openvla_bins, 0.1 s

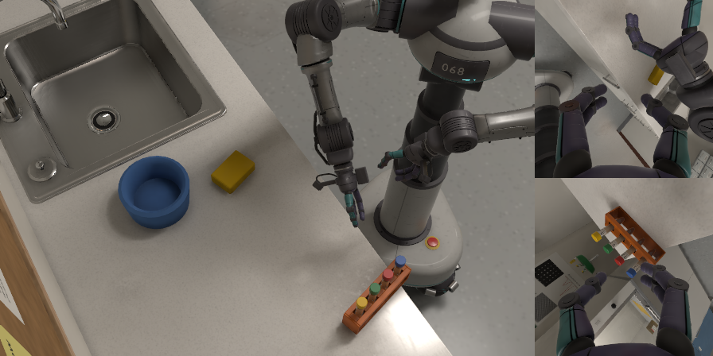R 177 82 1392, 26 96 12, 25 -19 95, 35, tips 0 -24 96, 8 22 97, -8 22 97. L 247 -16 1402, -59 40 70, -80 -40 -45, 35, tips 0 24 96, 8 -23 97, -8 -23 97. Camera 1387, -1 -51 -86

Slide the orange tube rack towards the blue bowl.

130 136 130 120 119 127 107 128 128 128 128 128 128 128 128 128 128 128 128 128 128 128 107 128 128 128 128 128 128 128 128 128
